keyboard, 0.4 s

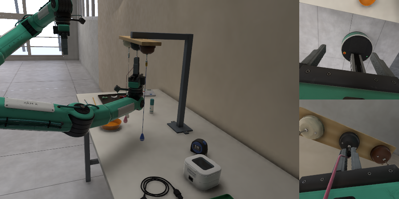R -51 165 1065, -1 -100 1, -17 0 -99, 10. L -405 148 1128, 0 100 0, 39 0 -92, 110. Camera 548, 2 32 95, 100 -5 0

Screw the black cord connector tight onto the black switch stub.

R> e33 z14
